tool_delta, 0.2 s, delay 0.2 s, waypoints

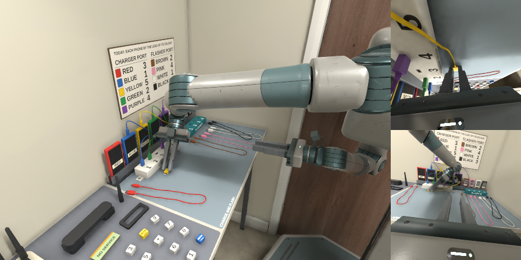R 238 456 735, -86 10 50, 50 -1 87, 26. L -124 550 724, -18 73 -65, 96 0 -27, 15. Base. Camera 569, -1 46 89, 100 1 0

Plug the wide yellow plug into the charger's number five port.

R500500500500500501500 L473500470500500500485 B500499499
